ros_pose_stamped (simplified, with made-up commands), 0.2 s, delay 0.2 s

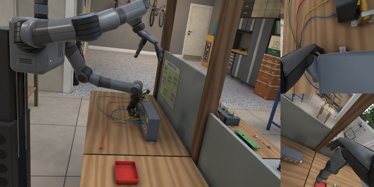R 585 22 511, 0 0 -100, 100 0 0, 96, tips 17 -13 122, 29 106 123, 6 107 125, -18 107 121. L 564 331 40, 37 -43 -82, 58 -59 57, 0, tips 12 -35 107, 25 -58 109, 6 -45 63, -14 -43 56. Base. Camera 592 -1207 705, -2 95 -30, 99 6 13
right_pose: {position: {x: 0.5851, y: 0.0224, z: 0.5106}, orientation: {x: 0.707, y: 0.707, z: 0.000, w: 0.000}}
right_gripper: {position: 0.0960}
right_thumb: {thumb_x: 0.0168, thumb_y: -0.0127, thumb_z: 0.1219}
right_index: {index_x: 0.0291, index_y: 0.1060, index_z: 0.1235}
right_middle: {middle_x: 0.0056, middle_y: 0.1070, middle_z: 0.1246}
right_ring: {ring_x: -0.0180, ring_y: 0.1068, ring_z: 0.1211}
left_pose: {position: {x: 0.5637, y: 0.3312, z: 0.0396}, orientation: {x: 0.886, y: 0.356, z: 0.097, w: 0.281}}
left_gripper: {position: 0.0000}
left_thumb: {thumb_x: 0.0121, thumb_y: -0.0353, thumb_z: 0.1066}
left_index: {index_x: 0.0250, index_y: -0.0583, index_z: 0.1094}
left_middle: {middle_x: 0.0056, middle_y: -0.0448, middle_z: 0.0633}
left_ring: {ring_x: -0.0136, ring_y: -0.0427, ring_z: 0.0560}
base: {forward: 0.0000, left: 0.0000, turn_left: 0.000}

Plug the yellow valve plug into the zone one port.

right_pose: {position: {x: 0.5850, y: 0.0222, z: 0.5106}, orientation: {x: 0.707, y: 0.707, z: 0.001, w: 0.001}}
left_pose: {position: {x: 0.5634, y: 0.3305, z: 0.0395}, orientation: {x: 0.886, y: 0.356, z: 0.097, w: 0.281}}
left_gripper: {position: 0.0133}
left_thumb: {thumb_x: 0.0165, thumb_y: -0.0273, thumb_z: 0.1069}
left_index: {index_x: 0.0260, index_y: -0.0680, index_z: 0.1090}
left_middle: {middle_x: 0.0056, middle_y: -0.0455, middle_z: 0.0708}
left_ring: {ring_x: -0.0136, ring_y: -0.0417, ring_z: 0.0610}
base: {forward: 0.0001, left: 0.0000, turn_left: 0.000}
